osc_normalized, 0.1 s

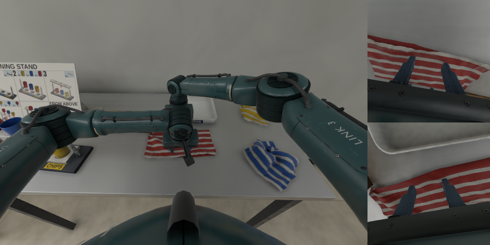R 541 18 36, -4 0 -100, 6 -100 0, 52. L 433 12 39, 28 2 -96, -7 100 0, 53. Base. Head 0 43. Camera 112 0 478, 73 0 -68, 0 -100 0

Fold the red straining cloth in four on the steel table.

[-0.006, 0.001, -0.025, 0.000, 0.000, 0.000, 0.05, -0.002, 0.002, -0.027, 0.000, 0.000, 0.000, 0.03, 0.000, 0.000, 0.000, 0.000, 0.000]
